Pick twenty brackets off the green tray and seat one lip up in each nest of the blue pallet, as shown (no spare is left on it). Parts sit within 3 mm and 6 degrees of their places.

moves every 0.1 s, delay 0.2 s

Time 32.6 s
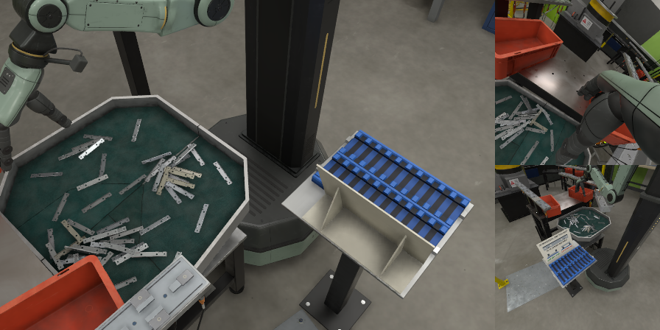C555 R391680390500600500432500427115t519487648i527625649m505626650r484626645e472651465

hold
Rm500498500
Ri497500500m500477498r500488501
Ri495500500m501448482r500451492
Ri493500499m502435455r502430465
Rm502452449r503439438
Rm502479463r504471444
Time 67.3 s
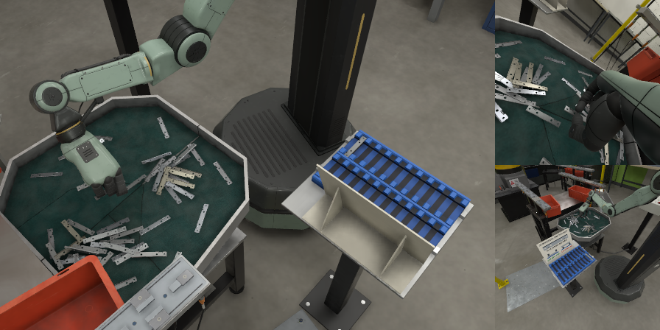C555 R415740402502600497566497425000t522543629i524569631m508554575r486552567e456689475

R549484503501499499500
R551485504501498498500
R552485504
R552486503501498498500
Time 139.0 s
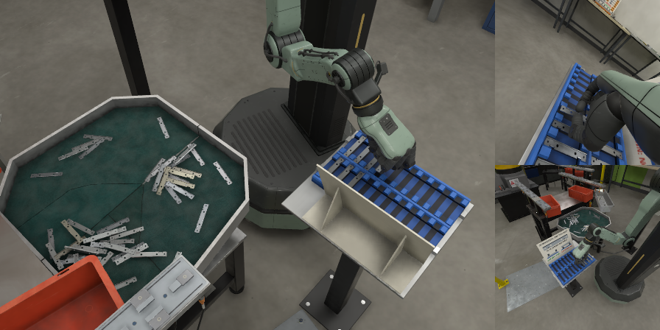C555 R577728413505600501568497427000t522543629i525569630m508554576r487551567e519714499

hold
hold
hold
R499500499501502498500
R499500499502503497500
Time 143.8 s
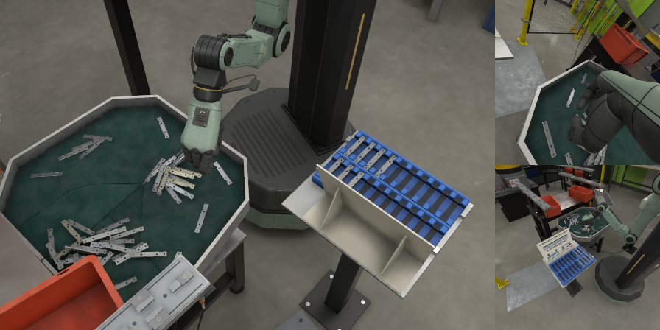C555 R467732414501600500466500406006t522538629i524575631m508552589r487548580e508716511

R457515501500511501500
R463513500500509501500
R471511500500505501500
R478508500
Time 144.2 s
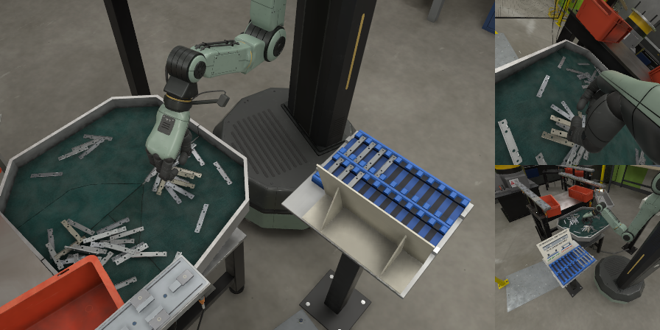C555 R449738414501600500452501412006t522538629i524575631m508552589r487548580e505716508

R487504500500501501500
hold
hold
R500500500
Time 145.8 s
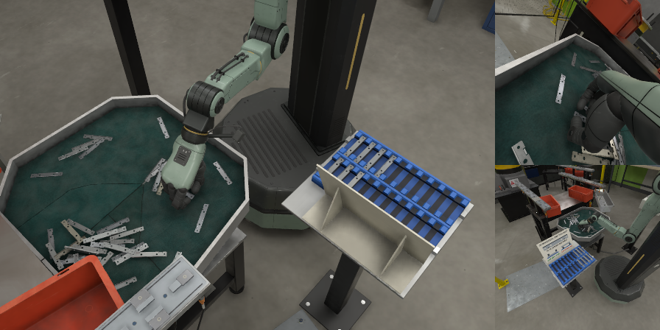C555 R458755404498600497449496414006t522538629i524574631m508552589r487548580e508716510

Rt500501500i500498500
Rt500504500i501495500
hold
Rt500504500i501495500
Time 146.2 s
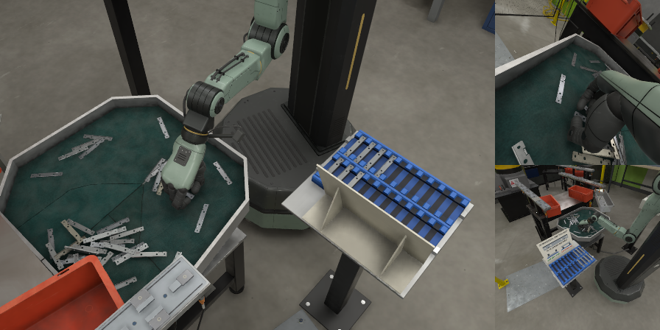C555 R458755404499600497449496414005t522539629i524574631m508552589r487548580e508716510

Rt500503500i500495500
Ri500495500
Rt500499499i500499499
Rt501502498i501498498m500500499r500500498
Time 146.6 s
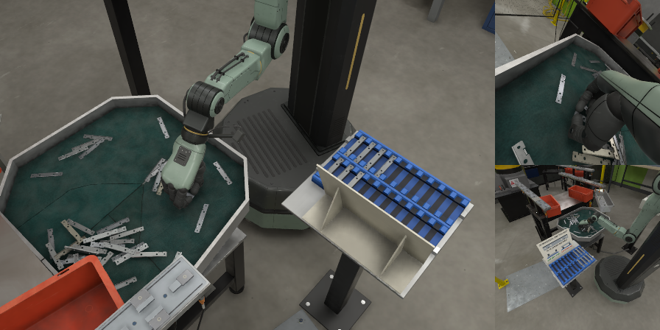C555 R458755404499600496450496414000t522542629i524569631m508552589r487548580e508716510

Rt501504497i501496497m500500496r500500496
Rt501505498i501495498
Rm500500496r500500496
R500497500m500500496r500500497
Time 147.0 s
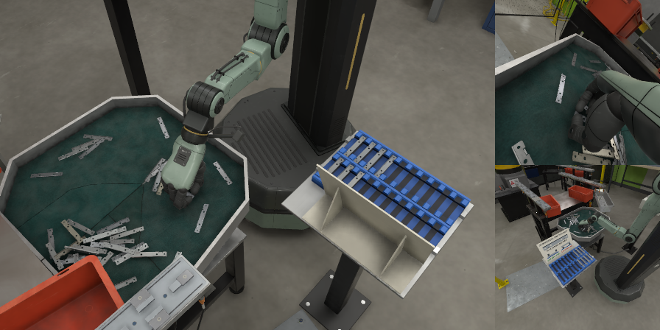C555 R458755404499600497450496414000t522542628i525568630m508552587r487548577e508716510

R500493500t501506498i501494498m500500496r500500497
R500489500m500500496r500501497
R500486500
R500485500t500506497m500500496r500501497
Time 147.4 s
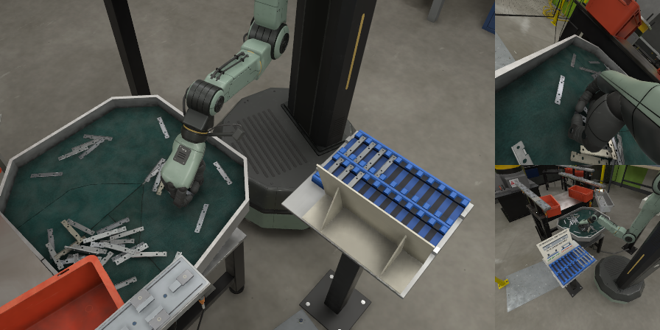C555 R458752404499600497449496414000t523542629i525568631m508552581r487549573e508716510

R500485500
R500491499m500501497r500501497
hold
R500500500
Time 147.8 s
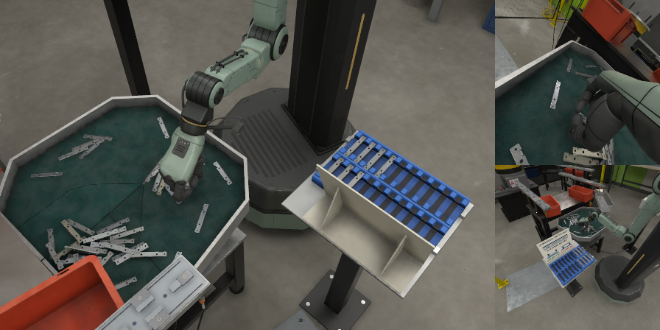C555 R458746404498600496450496414000t522542629i525568631m508553577r487550569e507716508

Ri501494496m500501499r500502499
R499500499
R495498489
R490496479
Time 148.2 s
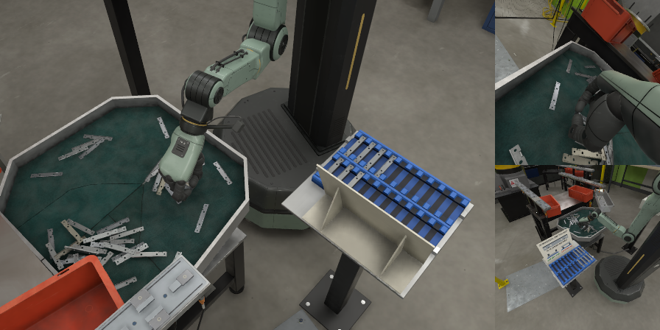C555 R458746404499600497450496414000t522542629i525568631m508554576r487551568e507716508

R487501472
R486506470
R488510474500500501500
R490512480
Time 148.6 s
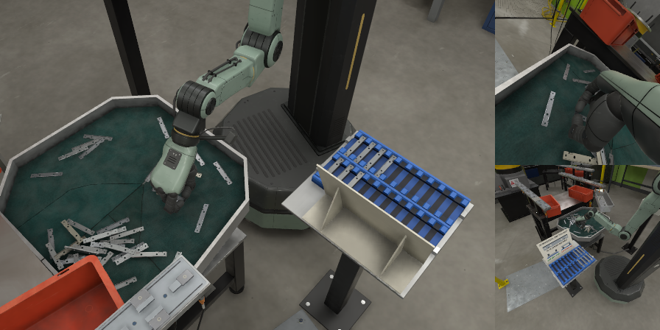C555 R454747394499600497450497414000t522542629i525568631m508554576r487552568e503714500

R494514489
R498514497
R500510500
R500506501t501505498i500495497
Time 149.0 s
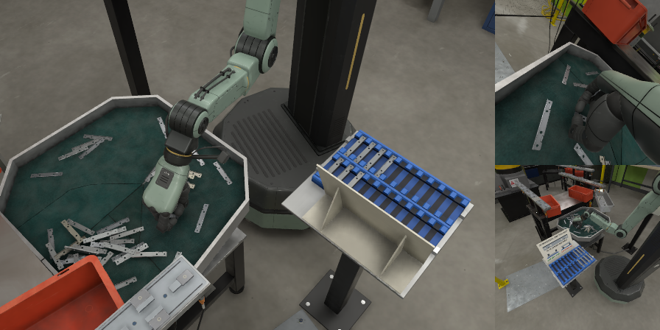C555 R450752387498600497450497414000t522542629i525568631m508554576r487552568e499713492

R500504501t500502499i500498499
Rt500499500i500501500
hold
Rt500499500i500502500
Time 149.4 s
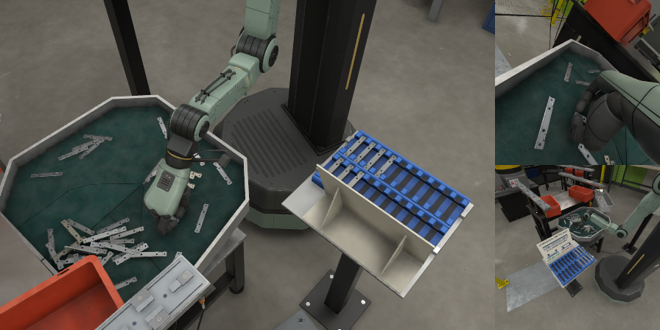C555 R450755387498600497450496414000t522542629i525568631m508554576r487552568e500713493

Rt500498500
Rt500496500i500504500
Rt500493500i499508500m500499504r500498503
Rt500493500i499508500m500499507r500497507
R500500500t500494501i498507501m500500507r500497508
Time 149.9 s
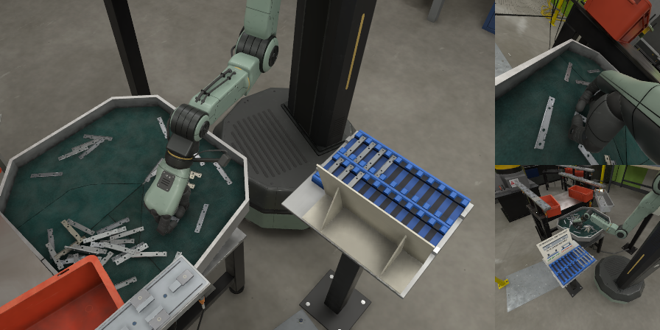C555 R450755387498600497450496414003t522540628i525571630m508554576r487552568e500713493

R499500500t501499501i499502501m500499510r500498509
R494500503i500499500
R488500506t501503499i501496499m500499503r500500502
R485501508t500505498i501494498m500500496r500500497
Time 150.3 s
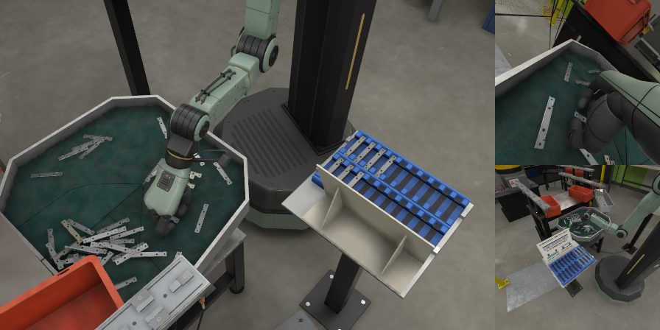C555 R450755387498600497450496414012t522534628i523578631m508553584r487549576e500713493

R486501507t500505498i501494498m500500496
R492501504t500504499m500500496r500500496
Rt499499502i499503502m500500503r500500503
Rm500500503r500500504
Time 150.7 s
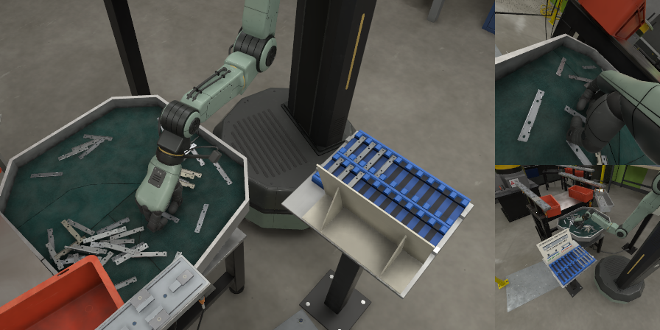C555 R444755390498600497450496414004t523539627i524572629m508552585r487548576e498713494

R500500500i499500502m500501505
Rt500502501i501496501
Rt500505500
Ri501495500
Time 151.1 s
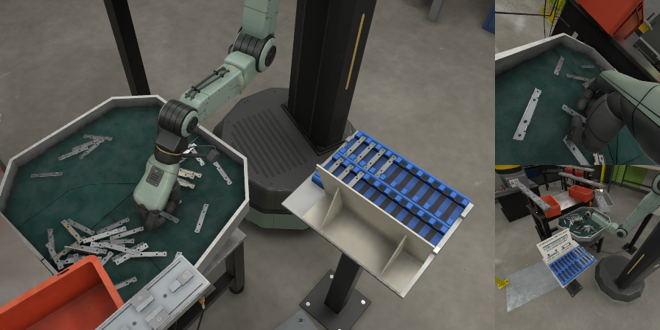C555 R443755390498600497450496414004t522539628i524573630m508552587r487548579e498713494

Rt500499500i500495500
Rt500498500i499500500
Rt500501499i500499499
Rt501506498i501497498m500500497r500500497
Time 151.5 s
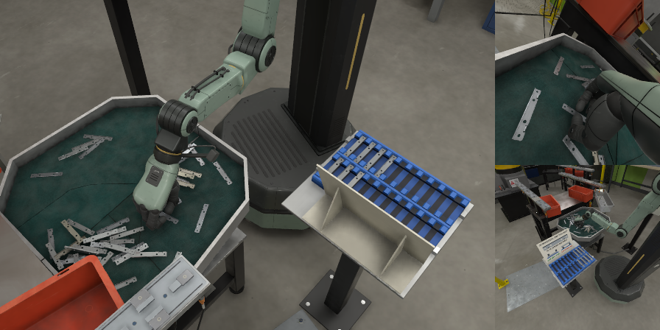C555 R443755390498600497450496414000t522542629i525568631m508553589r487548579e498713494

Rt501507498i501495498m500500496r500500496
R500498500
R500494500m500500496r500500497
R500489500i501494497m500500496r500500497
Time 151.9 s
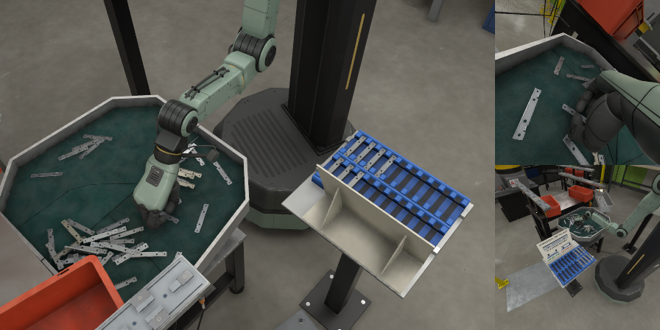C555 R443755390498600497450496414000t522542628i525568630m508553587r487548577e498713494

R500485500r500500497
R500481500m500500496r500501497
R500479500r500501497
R500486499m500500496r500501497
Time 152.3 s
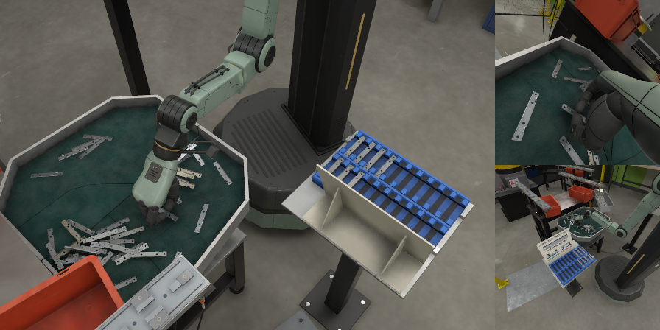C555 R443751390498600497450496414000t523542629i525568631m508553582r487548573e498713494

R500495499
Rm500501497r500501498
hold
R502499501
